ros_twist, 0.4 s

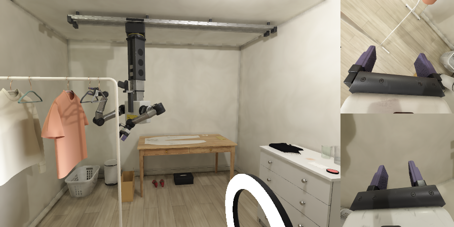R 493 -230 1548, 79 -57 21, -32 -9 94, 51. L 467 290 1088, 63 -11 -77, -18 -98 0, 94. Base. Camera 1451 1695 1498, -78 -62 -10, -63 78 0

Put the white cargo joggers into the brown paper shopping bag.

right_twist: {linear: {x: 0.000, y: 0.000, z: 0.000}, angular: {x: 0.00, y: 0.00, z: 0.00}}
right_gripper: {position: 0.051}
left_twist: {linear: {x: 0.000, y: 0.000, z: 0.000}, angular: {x: 0.00, y: 0.00, z: 0.00}}
left_gripper: {position: 0.094}
cmd_vel: {linear: {x: -0.146, y: 0.144}, angular: {z: -0.358}}
